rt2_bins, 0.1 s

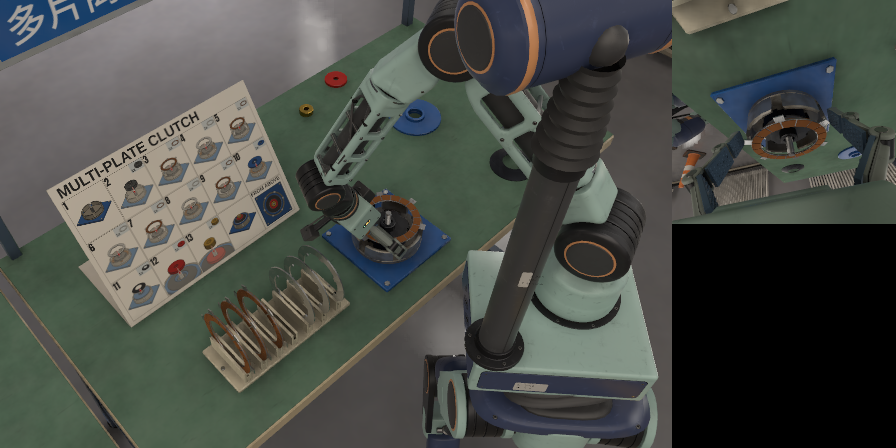R 239 321 57, 36 -34 -87, 68 73 0, 133. Base. Camera -616 339 1130, 63 4 -78, 7 -100 0

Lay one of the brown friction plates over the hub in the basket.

0 128 128 123 129 128 128 30 128 128 128
